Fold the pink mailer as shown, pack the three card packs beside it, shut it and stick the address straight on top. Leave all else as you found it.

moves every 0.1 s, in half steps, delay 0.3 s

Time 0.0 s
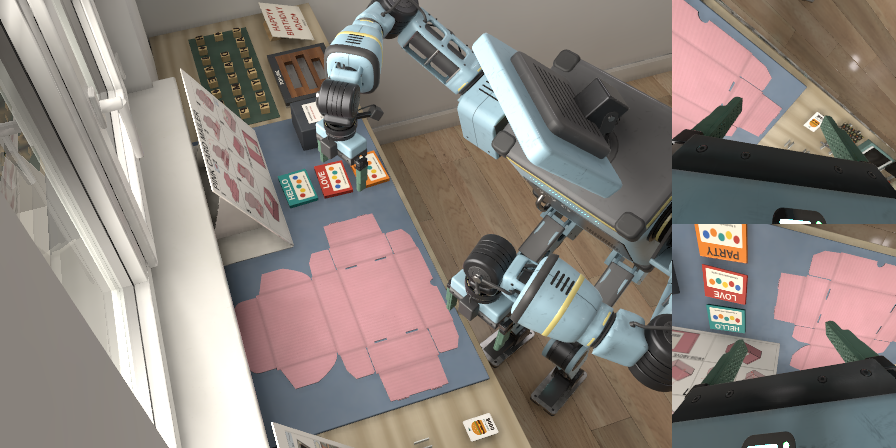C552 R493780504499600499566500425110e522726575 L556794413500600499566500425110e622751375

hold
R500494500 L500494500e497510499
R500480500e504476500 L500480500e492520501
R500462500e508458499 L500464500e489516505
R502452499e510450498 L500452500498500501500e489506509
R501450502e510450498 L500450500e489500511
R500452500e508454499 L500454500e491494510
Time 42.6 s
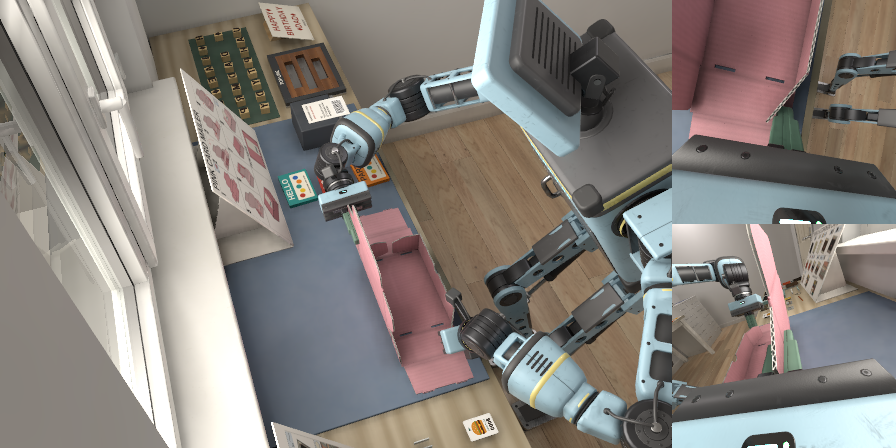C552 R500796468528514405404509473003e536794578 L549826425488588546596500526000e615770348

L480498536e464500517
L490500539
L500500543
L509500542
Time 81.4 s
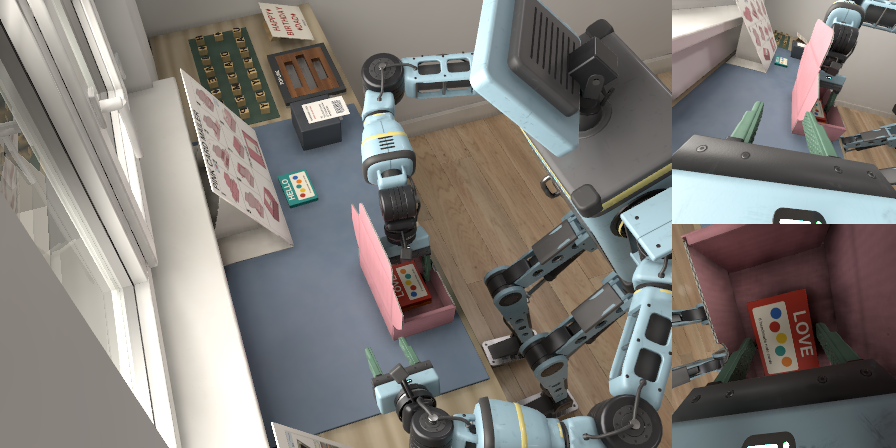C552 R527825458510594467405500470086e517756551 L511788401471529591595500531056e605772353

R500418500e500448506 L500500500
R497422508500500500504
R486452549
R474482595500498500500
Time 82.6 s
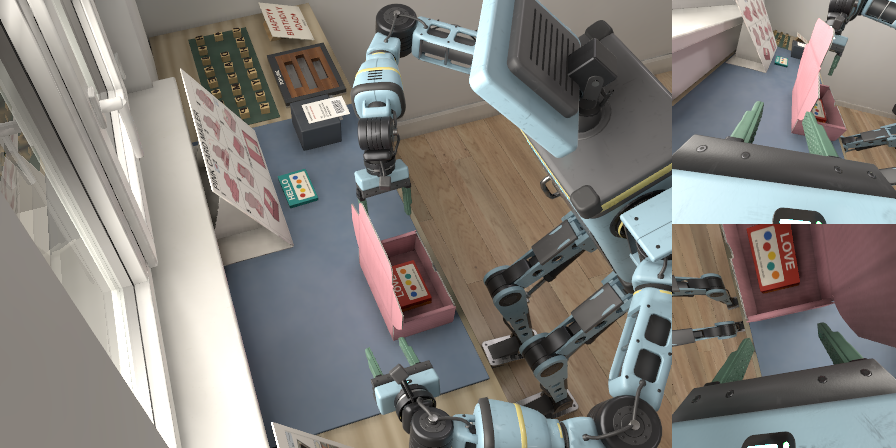C552 R516806494510594467405500468090e527747586 L511789401471529591595500531056e605773353

R401510569
R400506567501498502500
R400504567
R400504567
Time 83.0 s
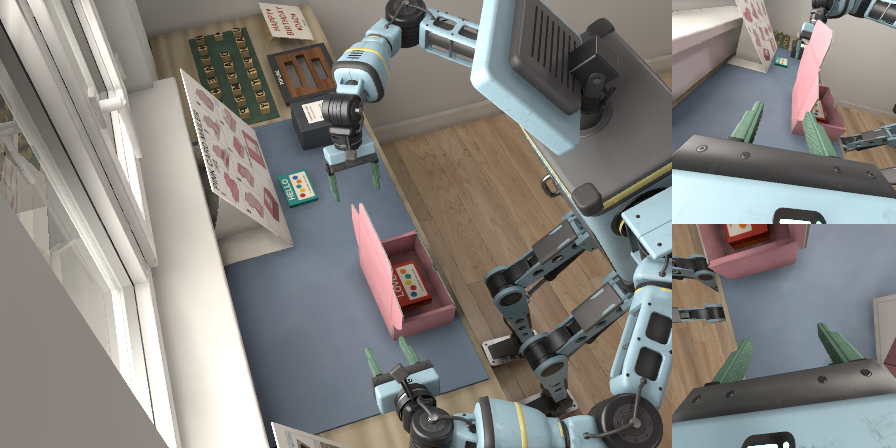C552 R497806512512594467405500468090e532748595 L511788401471529591595500531056e605772353

R400506567
R406504561500498500500
R442504537
R479502511
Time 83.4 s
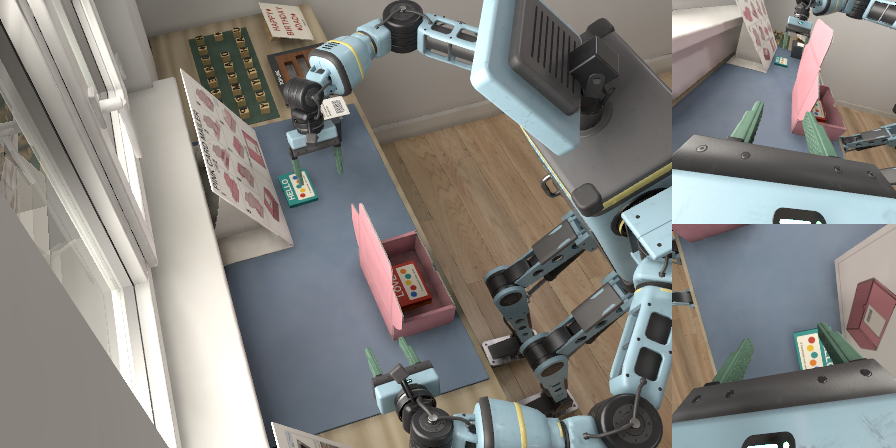C552 R475807528512594468406500467090e530750591 L511788401471529591595500531056e605772353

hold
R500498500
hold
hold
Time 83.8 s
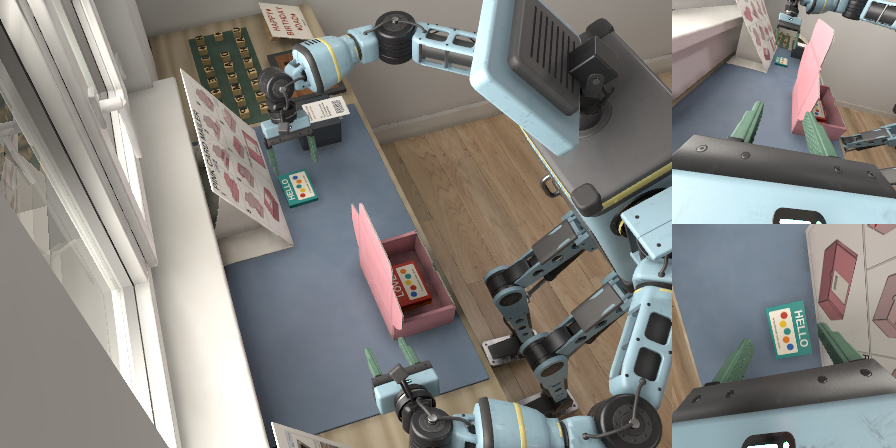C552 R462808536512594467406501466090e526752584 L511788401471529591595500531056e605772353

R500534500
R500568500500502500500e495522493
R500580500
R500570500
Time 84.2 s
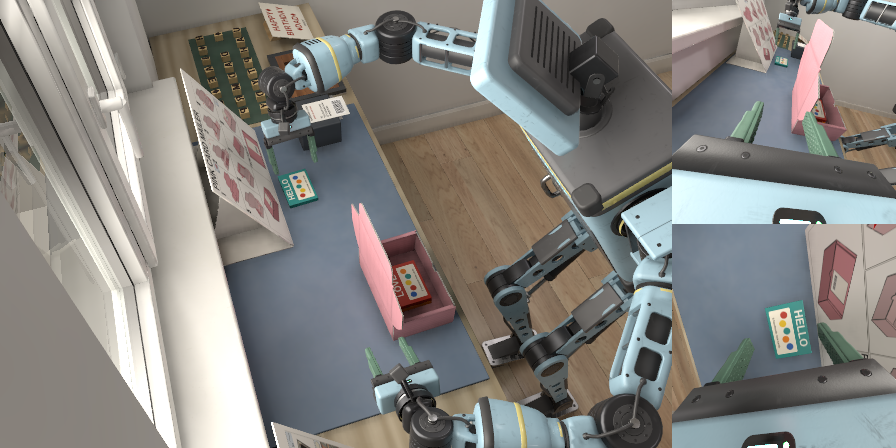C552 R462808536512594468406500466090e526751585 L511788401471529591595500531056e605772353

R502558499
R502544499500500500495
R500524500
R500508500500500500495
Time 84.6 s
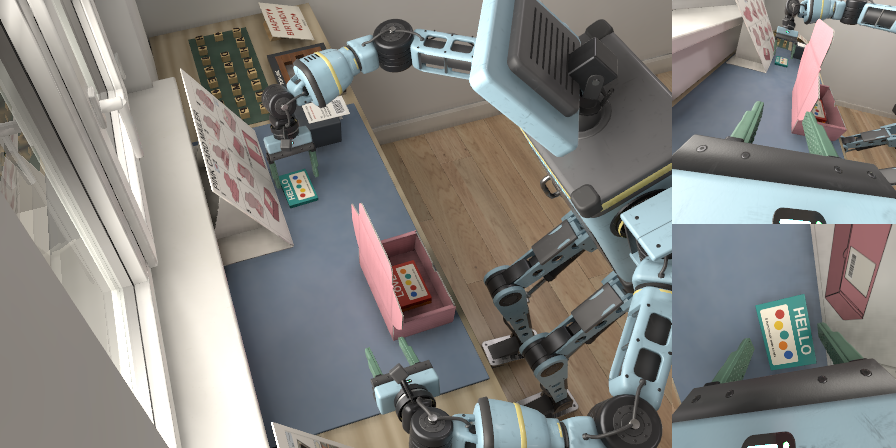C552 R462823536512594468406500467090e526757583 L511788401471529591595500531056e605772353

R501504502500500500495
R501504502502500499495
R501504502502500499495
R503504501501500497495
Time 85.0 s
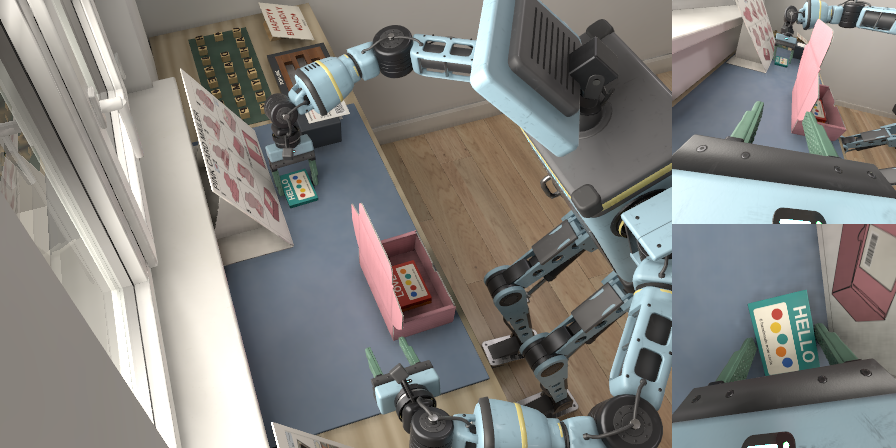C552 R462829536511594467406500467083e526760582 L511788401471529591595500531056e605772353

R503504501501500497495
hold
R503504501499500498495
R504496500
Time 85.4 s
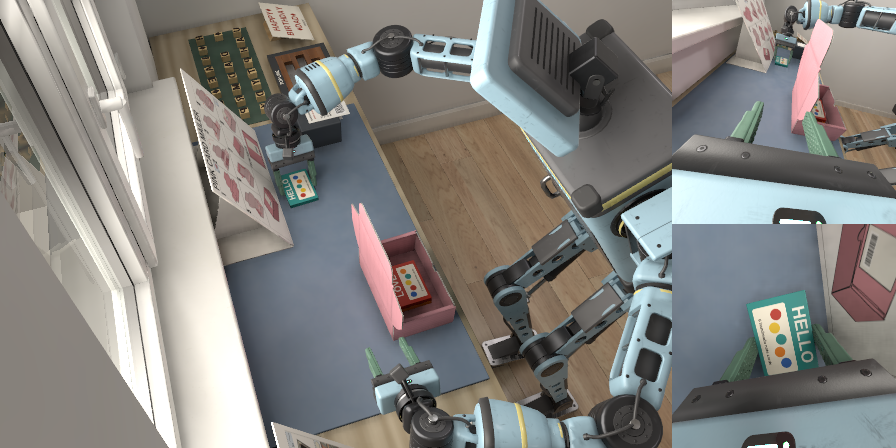C552 R462829536511594467406499467075e526760582 L511788401471529591595500531056e605772353

R509456496501500497505
R518412486
R549414467
R578444448500502500500
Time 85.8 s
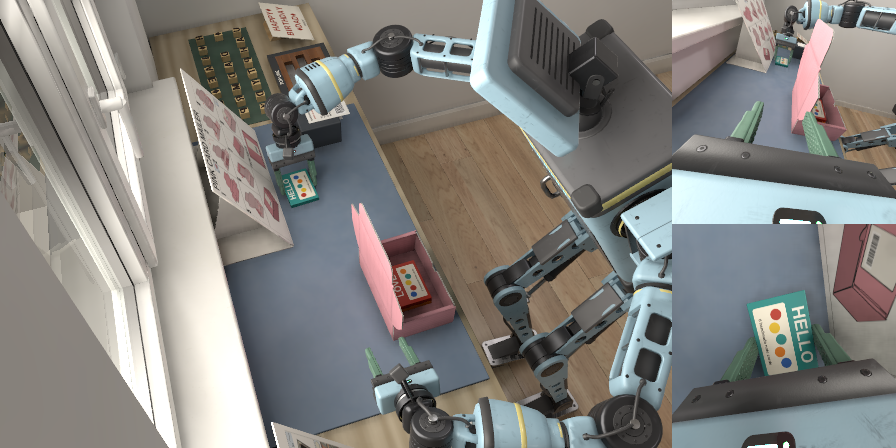C552 R463828536512594467406500467074e526760582 L511788401471529591595500531056e605772353

R593468438500502500500e522476538
R598480434e518478527
R601484430
R599484431
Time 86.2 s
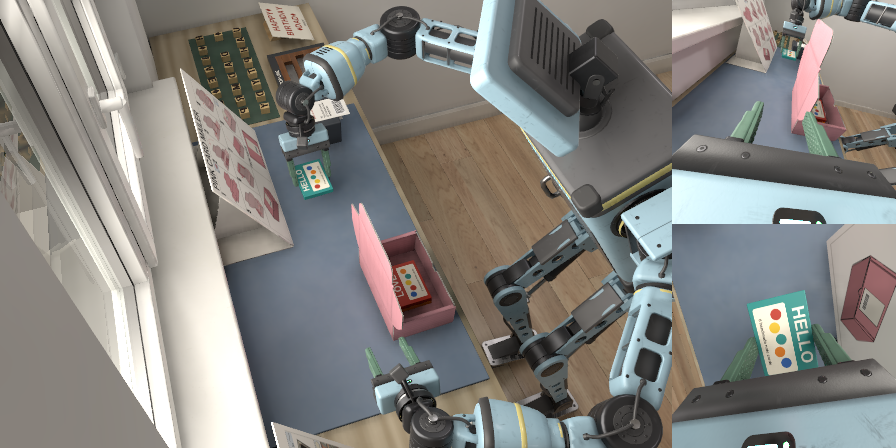C552 R475812528511594468405500468074e529753590 L511788401471529591595500531056e605772353

R599484431
R597484430500502500500
R591486421e482486473
R578490411e470486454
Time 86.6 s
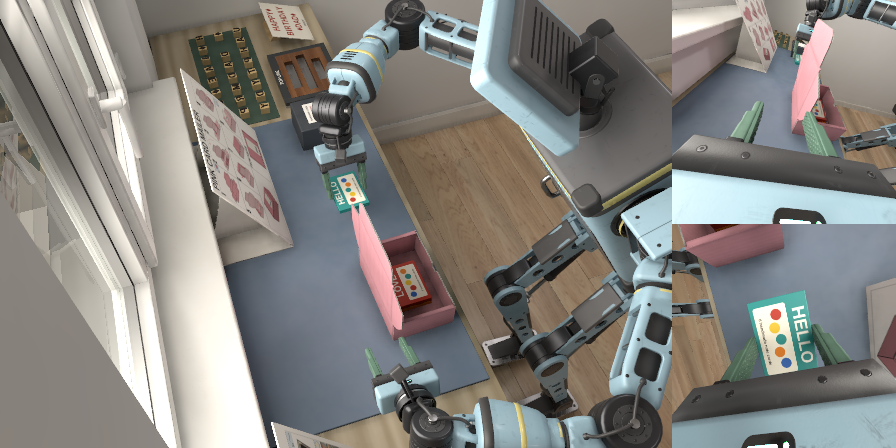C552 R496809513511594468405500468074e532749594 L511788401471529591595500531056e605772353

R563496400e461490432
R548498391e457492412
R536498383498502501500e459490396
R532506385e465498389
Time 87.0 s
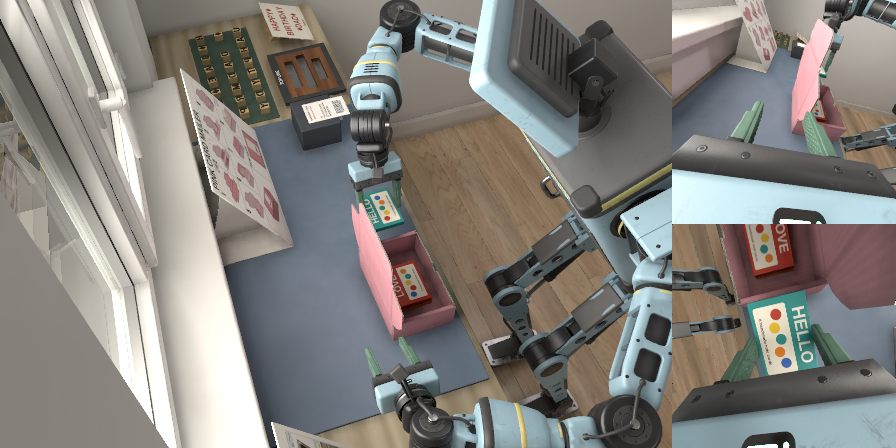C552 R515807495511594468405500469074e528747588 L511789401471529591595500531056e605773353

R530504384e473500388
R529504393e482504393
R517500432e492500434
R506500478
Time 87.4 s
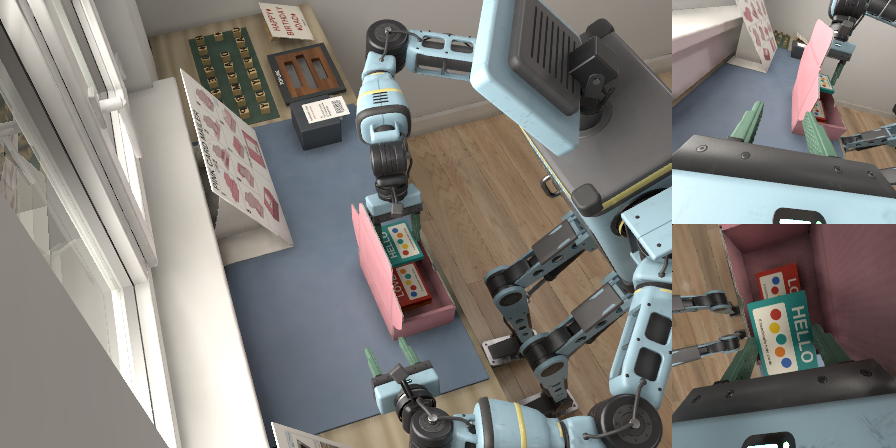C552 R523807470510594468405500469074e520745567 L511789401471529591595500531056e605772353

hold
hold
hold
hold
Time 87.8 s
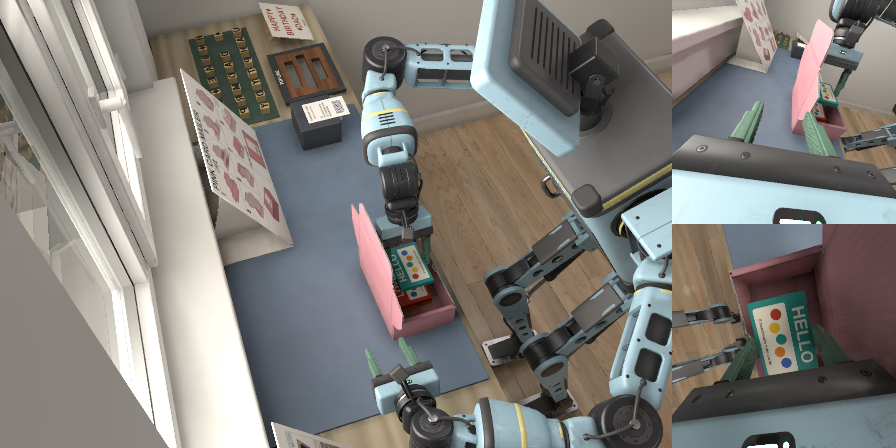C552 R527807458510594468405500469074e517745552 L511788401471529591595500531056e605772353

R500526500
R501554497
R501560497
R500550500
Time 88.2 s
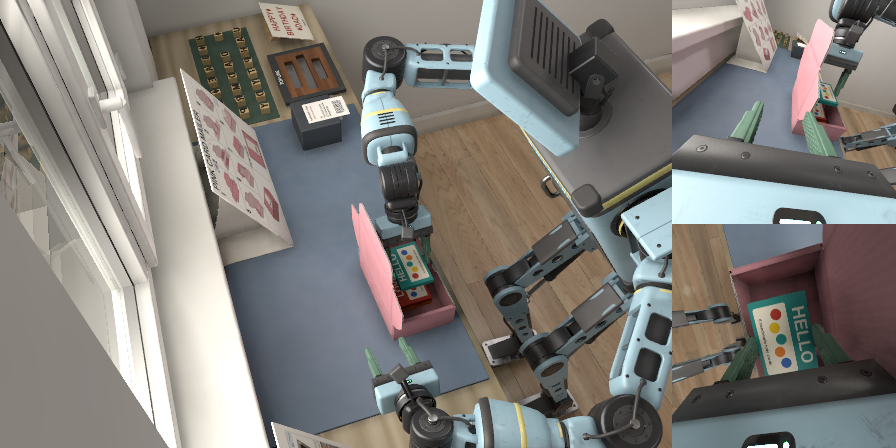C552 R527807458510594467405500469074e517745552 L511788401471529591595500531056e605772353

R502538499
R502528499500500500512
R500514500
hold
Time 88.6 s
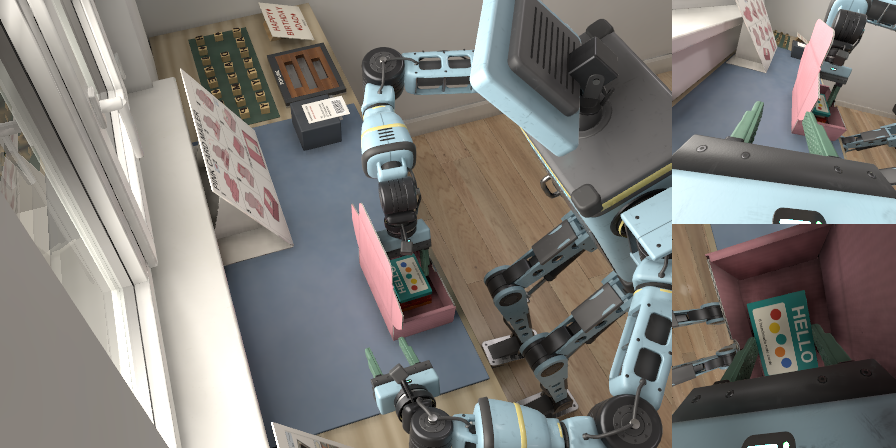C552 R527819457510594468405500469074e517752551 L511788401471529591595500531056e605772353

R500500500
R500496500
R500470500
R500444500e500464504
R500432500
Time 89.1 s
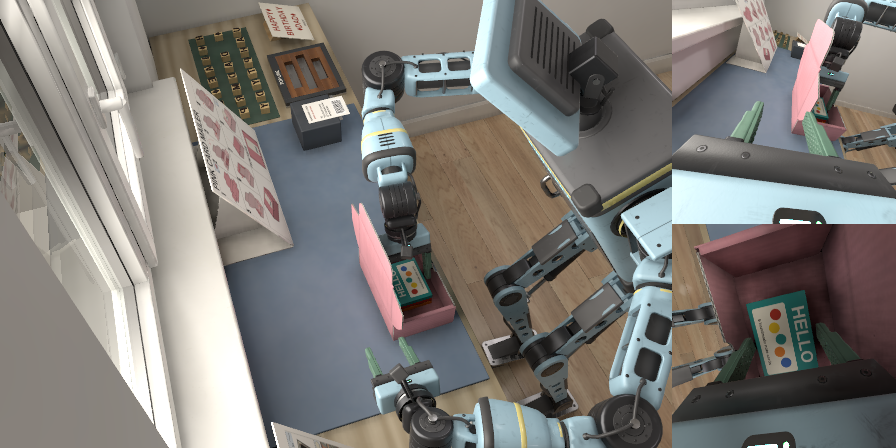C552 R527822457510594468405500469086e517754550 L511788401471529591595500531056e605772353

R499432507497500499495
R488440544482500492500
R476450583464500487495
R472456605455500486500
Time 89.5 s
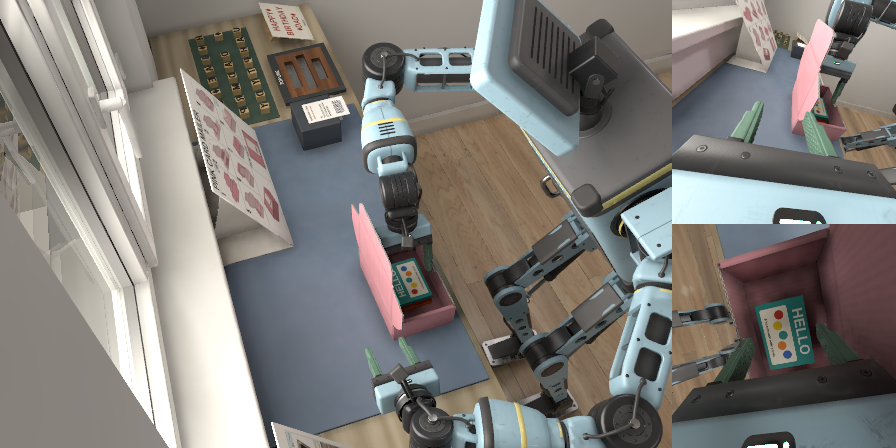C552 R527812457510594467405500469086e517748551 L511788401471529591595500531056e605772353

R472454605455500486495
R470454599455500484500e577532639
R461456594452500483495e580532616
R437462582449500482500e561534574
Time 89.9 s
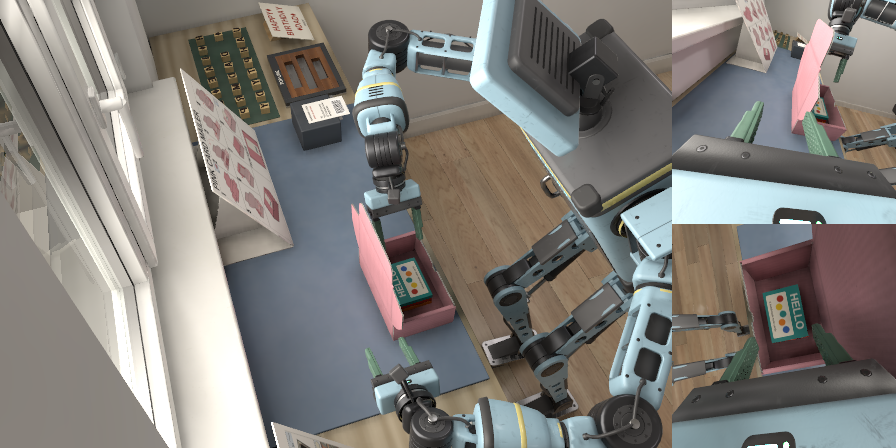C552 R523800473517583447405500469076e523751578 L511788401471529591595500531056e605772353

R411472567450500484495
R393484544452500483500
R393494525457500485495
R433500510473500492500
